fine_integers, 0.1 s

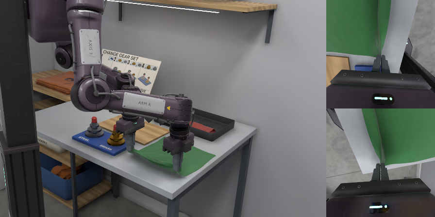R 358 -307 49, 1 0 -100, 96 28 1, 2. L 271 -104 49, 0 0 -100, -92 -39 0, 3. Base. Camera -245 -1200 674, 48 80 -36, 87 -50 5
35794,-30719,4866,18819,25071,56,226,27133,-10362,4914,-26153,17369,-72,292,0,0,0

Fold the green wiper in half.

38718,-29430,7871,18827,25092,-3,9,29972,-9075,7905,-26149,17352,-57,0,-3,1,1
